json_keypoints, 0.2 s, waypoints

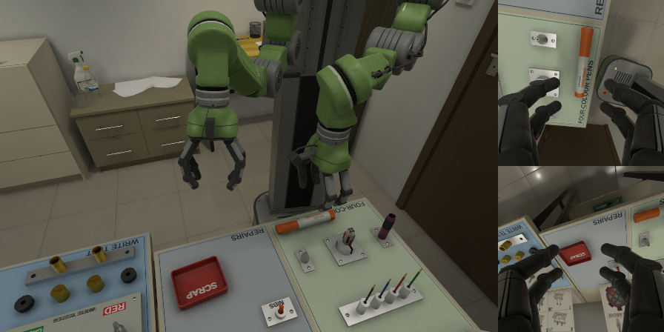R 477 -405 174, 27 -8 -96, 14 99 -4, 54, tips 18 -36 147, 18 35 147, -18 35 147, -18 -35 146. L 484 -177 112, -1 0 -100, -96 -27 0, 58, tips 18 38 146, 18 -36 146, -18 -36 146, -18 36 146. Base. Camera 903 -391 564, -76 10 -65, 14 99 0
{"right": {"points": [444.7, -395.4, 289.3, 471.5, -441.3, 175.5, 482.0, -367.8, 172.5], "thumb": [18.4, -35.8, 146.7], "index": [18.4, 34.6, 146.7], "middle": [-18.4, 34.6, 146.7], "ring": [-18.4, -35.0, 146.5]}, "left": {"points": [484.6, -177.1, 231.5, 446.6, -187.0, 111.6, 521.3, -166.1, 111.4], "thumb": [18.4, 37.6, 146.2], "index": [18.4, -36.0, 146.2], "middle": [-18.4, -36.0, 146.2], "ring": [-18.4, 36.0, 146.2]}, "base": [0.0, 0.0, 0.000]}

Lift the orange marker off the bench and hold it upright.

{"right": {"points": [445.0, -395.3, 289.2, 471.6, -442.2, 175.4, 482.4, -366.8, 172.4], "thumb": [18.4, -36.1, 146.7], "index": [18.4, 35.6, 146.7], "middle": [-18.4, 35.6, 146.7], "ring": [-18.4, -36.4, 146.7]}, "left": {"points": [484.0, -185.4, 200.6, 445.2, -193.5, 80.6, 523.0, -178.2, 80.6], "thumb": [18.4, 38.4, 146.1], "index": [18.4, -37.5, 146.3], "middle": [-18.4, -37.5, 146.3], "ring": [-18.4, 37.6, 146.3]}, "base": [0.0, 0.1, 0.000]}
